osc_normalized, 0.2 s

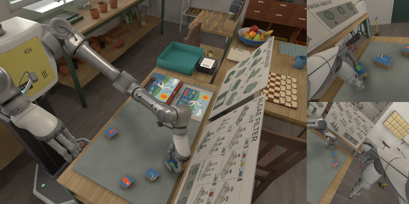R 487 -178 342, 0 0 -100, 100 0 0, 104, tips 9 -10 133, 25 112 135, 7 113 135, -11 113 131. L 765 68 41, -18 -21 -96, -76 65 0, 21, tips 16 -25 122, 18 -76 123, 7 -47 71, -11 -44 63. Base. Camera 874 -339 835, -32 63 -70, 89 46 1

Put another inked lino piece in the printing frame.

[0.000, 0.000, 0.000, 0.000, 0.000, 0.000, -1.00, 0.000, 0.000, 0.000, 0.000, 0.000, 0.000, 0.000, 0.000, 0.000, 0.000, 0.000, 0.000, -0.029, 0.033, 0.118, 0.002, 0.001, 0.042, 0.89, 0.006, 0.005, 0.000, 0.000, 0.000, 0.000, 0.000, 0.000, -0.017, 0.000, -0.005, -0.006, 0.000, 0.000, 0.000]
